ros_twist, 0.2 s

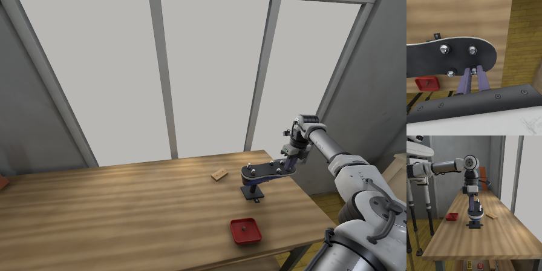R 834 -262 183, 0 0 -100, 52 -86 0, 15. Base. Camera 259 21 628, 85 20 -49, 23 -97 0

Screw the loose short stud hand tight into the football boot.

twist: {linear: {x: 0.000, y: 0.003, z: 0.000}, angular: {x: -0.02, y: -0.02, z: -2.04}}
gripper: {position: 0.000}
cmd_vel: {linear: {x: 0.000, y: 0.000}, angular: {z: 0.00}}
